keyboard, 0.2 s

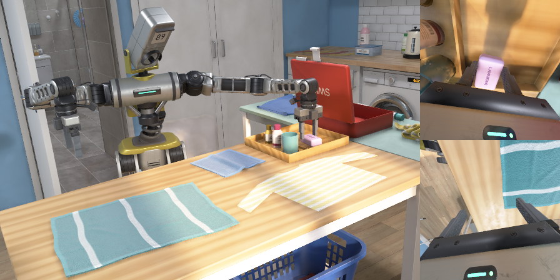R -487 449 1358, 0 100 0, 52 0 -85, 110. L 372 588 1747, -1 100 1, 91 0 40, 53. Base. Camera 650, -2 32 95, 100 7 0

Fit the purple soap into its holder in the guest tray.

L> a9 r18 w11 e6 x7
